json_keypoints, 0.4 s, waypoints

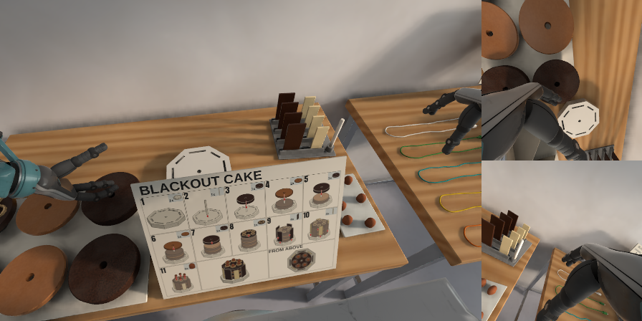R 414 -530 1100, 12 10 -99, 96 -27 9, 96, tips 15 -12 123, 21 106 124, 4 106 125. L 471 232 1050, 55 -79 -27, 16 -22 96, 96, tips 15 12 123, 21 -106 124, 4 -106 125. Base. Head -10 52. Camera 105 -14 1485, 61 -11 -79, -18 -98 0
{"right": {"points": [399.4, -542.2, 1218.7, 358.1, -514.6, 1095.0, 469.2, -546.4, 1105.2], "thumb": [15.0, -12.0, 123.1], "index": [21.2, 105.6, 124.3], "middle": [4.1, 106.3, 125.3]}, "left": {"points": [404.9, 326.2, 1082.9, 480.1, 218.6, 1106.0, 462.0, 244.5, 994.4], "thumb": [15.2, 12.0, 123.1], "index": [21.2, -105.7, 124.2], "middle": [4.1, -106.2, 125.3]}, "base": [0.0, 0.0, 0.000], "head": [-0.176, 0.909]}

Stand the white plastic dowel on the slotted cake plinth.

{"right": {"points": [492.4, -468.4, 1197.3, 439.0, -451.4, 1076.4, 554.1, -465.3, 1079.3]}, "left": {"points": [405.3, 326.6, 1083.0, 480.5, 219.0, 1106.2, 462.4, 244.9, 994.6]}, "base": [-0.1, 0.3, 0.000]}
